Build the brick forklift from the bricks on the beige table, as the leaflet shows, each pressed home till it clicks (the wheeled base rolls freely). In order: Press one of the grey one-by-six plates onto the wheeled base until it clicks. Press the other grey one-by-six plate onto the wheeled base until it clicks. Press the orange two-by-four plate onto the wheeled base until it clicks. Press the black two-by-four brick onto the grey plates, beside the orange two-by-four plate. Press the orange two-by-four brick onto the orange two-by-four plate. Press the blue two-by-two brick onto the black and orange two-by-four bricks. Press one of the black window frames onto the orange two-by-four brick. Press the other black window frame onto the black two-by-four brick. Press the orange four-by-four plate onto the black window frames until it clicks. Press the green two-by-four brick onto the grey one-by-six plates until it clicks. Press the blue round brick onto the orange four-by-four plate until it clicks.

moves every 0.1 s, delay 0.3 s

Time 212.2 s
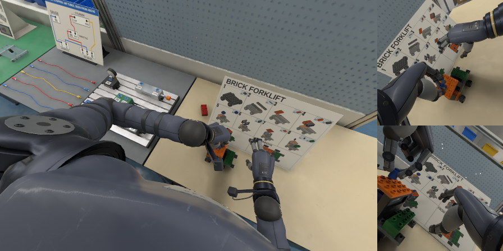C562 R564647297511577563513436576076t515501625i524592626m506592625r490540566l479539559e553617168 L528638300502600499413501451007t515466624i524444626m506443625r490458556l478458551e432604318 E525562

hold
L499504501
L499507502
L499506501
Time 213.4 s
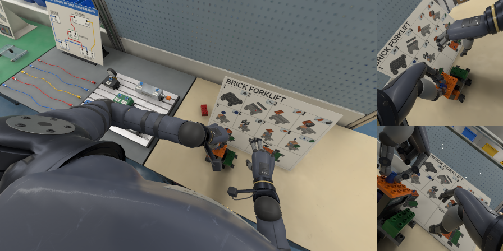C562 R564647297511577563513436576076t515501625i524592626m506592625r490540566l479539559e554617169 L528641300502600499413501451007t515466625i525444626m506443625r490457556l478458551e430605317 E525562

L500503500t503481493i497511496m500507496
L500505500t503478491i497512495m500509495
L500506500t503478491i497513495
L500506500
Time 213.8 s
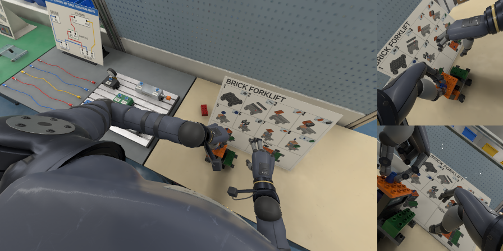C562 R564647297511577563513436576076t515501625i524592626m506592625r490540566l479539559e554617169 L528641300502600499413501451006t516465624i524444626m506444625r490457556l478458551e430605317 E525562

hold
L499505500500500501500
hold
hold
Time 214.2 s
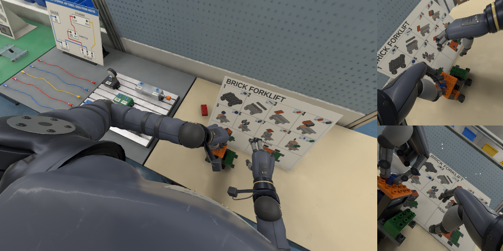C562 R564647297511577563513436576076t515501625i524592626m506592625r490540566l479539559e554617169 L529642300502600499413502451006t516465624i525445626m506444624r490457556l478458551e430605317 E525562

hold
L499503500t501489497i498506498m500504498
L499501500t500501500i500501500m500501500
Lt500502500i500499500m500499500
L500500500t500502500i500497500m500497500
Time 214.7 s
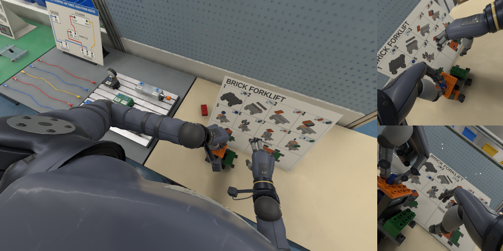C562 R564647297511577563513436576076t515501625i524592626m506592625r490540566l479539559e554617169 L528642300502600499413501451006t516465624i525445626m506444624r490457556l478458551e430605317 E525562

Lt500503500i500496500m500496500
Lt500507500i500490500m500491501r500501502l500501501
Li499490500r500503503l501502505
Lt500504500m500495500r500502506l500501503
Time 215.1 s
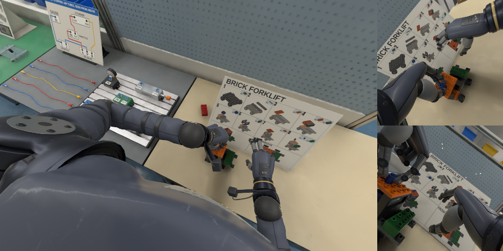C562 R564647297511577563513436576076t515501625i524592626m506592625r490540566l479539559e553617168 L528642300501600499413501451011t515468624i525442626m506441624r490457556l478458551e430605317 E525562

Li499498500m500498500r500501504l501502503
Ll501502503
R501500499t500495500i500505500m500505500 L500498500r500500502
R505498495499500500500t500487499i500510500m500514500 L500491500501500501500r500500502l500500502
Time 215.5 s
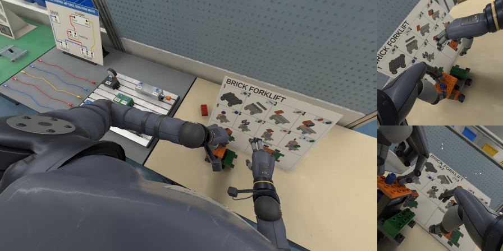C562 R564647297511577563513436576076t515501625i524592626m506592625r490540566l479539559e553617168 L528642300501600499413501451027t515474624i524432626m506433625r490460561l478460555e430605317 E525562

R511496490497500501500t500488498i500510499m500513500 L498483502t500503500i500496499m500496500r500500502l500500502
R518495485495500501500i500507499 L492479511502503500500t500512500i500488499m500487500r500500502e491484512
R523494482495500501500i500503499 L483481522502507498500t500520500i500480500m500480500r500500502e472472513
R523493482495500501500t500499500m500501500 L475486533502510496500t500524500i500476500m500476500r500500502l500499501e453463508
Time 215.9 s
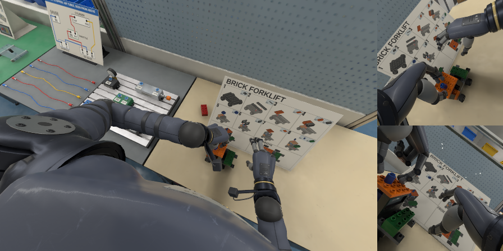C562 R566646294511578561514438577096t515490624i524603625m506604625r490540566l479539559e557616166 L528638300501600500413501451029t515475624i524431626m506432625r490460564l479461558e432604318 E525562

R520494483494501500500 L470491539502511494500t500524499i499478500m500475500e443457501
R516495486495501500500 L468495542502512493500t500517499i499485500m500482500
R512496489497500500500 L468496542502513493500t500510498
R507498494 L469497541502512493500i500497499
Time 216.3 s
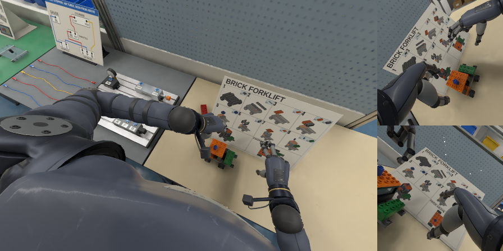C562 R575644287510583556515444581096t515487623i524606624m506606625r490540566l479539559e571609160 L520632311505600503408506461076t515498625i524407626m506407626r490460566l479461559e413589321 E525562

L471498540502511493500
L474499536501510493500
L478499531501509494500t501500500
L483500524501507495500t500500501
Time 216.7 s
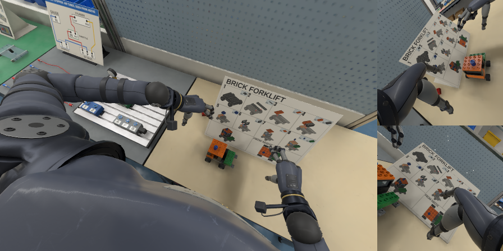C562 R579643283510585552515447583096t515488623i524606624m506606625r490540566l479539559e575605158 L505631332517598504403517481096t515512623i523397625m506394626r490460566l479461560e396571317 E525562

L488500518500505496500
L494500509
L498500502
hold
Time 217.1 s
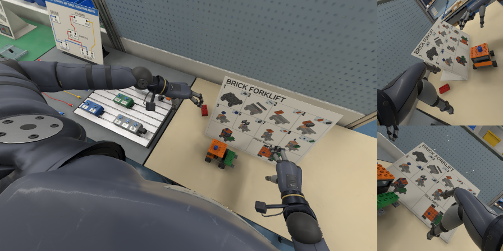C562 R579643283510585552515447583096t515488623i524606624m506606625r490540566l479539559e575605158 L498630343525597502404525492096t515512623i523397625m506394626r490460566l479461560e392565315 E525562

hold
hold
L501500500
hold
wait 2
